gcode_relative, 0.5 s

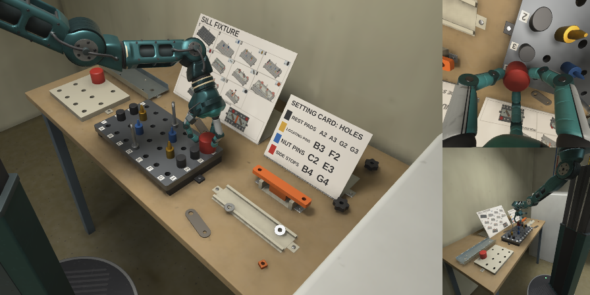R 163 -537 92, -1 0 -100, 87 50 -1, 49, tips 0 -32 153, 29 17 152, -28 16 153. Base. Camera -673 -492 776, 75 -8 -66, -9 -100 1

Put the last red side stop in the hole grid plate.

G91 G1 X77.7 Y36.2 Z53.0 A4.0 B0.7 C15.9 S62.6
M100 (thumb) 0.0 -6.2 0.1
M100 (index) 3.8 2.1 0.1
M100 (middle) -4.1 3.1 0.1
